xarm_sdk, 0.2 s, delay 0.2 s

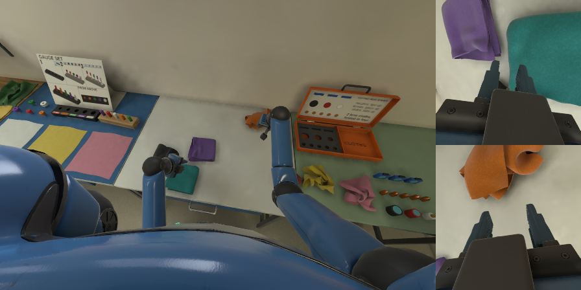R 691 -140 898, 45 8 -89, -11 -98 -15, 55. L 401 239 875, 47 -16 -87, -82 27 -50, 29. Base. Head 10 58. Camera 98 12 1598, 52 9 -85, 17 -98 0
right.set_servo_cartesian([690.6, -139.8, 897.8, -170.6, -25.5, -10.6])
right.set_gripper_position(502)
left.set_servo_cartesian([400.7, 238.9, 875.0, -149.9, -0.2, -108.2])
left.set_gripper_position(261)
base.move(0.0, 0.0, 0.0)
head.move(10.0, 58.0)

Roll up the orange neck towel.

right.set_servo_cartesian([692.6, -156.0, 891.4, -156.7, -21.8, -25.9])
right.set_gripper_position(439)
left.set_servo_cartesian([400.6, 238.8, 875.0, -149.9, -0.2, -108.2])
base.move(0.0, -0.1, 0.0)
head.move(10.1, 58.0)
